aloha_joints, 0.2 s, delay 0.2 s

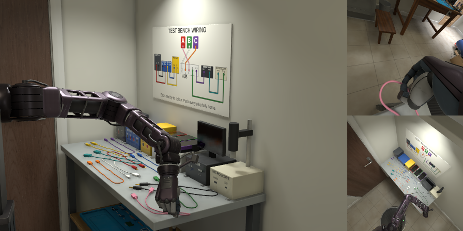R joints 79 48 120 99 -101 -50 73, -27 -565 24, 8 -25 -97, -87 46 -19, 0, tips 15 32 90, 16 44 92, 5 38 53, -8 36 47, -19 35 43. Torso joints 644. Base. Camera -1064 -280 523, 95 -25 -19, -25 -97 0
[1.378, 0.846, 2.086, 1.723, -1.765, -0.873, 1.271, 0.00, 0.015, 0.032, 0.090, 0.016, 0.044, 0.092, 0.005, 0.038, 0.053, -0.008, 0.036, 0.047, -0.019, 0.035, 0.043, 0.644, 0.000, 0.000, 0.000]

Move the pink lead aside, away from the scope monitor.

[1.349, 0.869, 2.128, 1.697, -1.759, -0.851, 1.273, 0.00, 0.016, 0.036, 0.088, 0.017, 0.040, 0.089, 0.005, 0.037, 0.054, -0.008, 0.036, 0.048, -0.018, 0.035, 0.044, 0.644, 0.000, 0.000, 0.000]
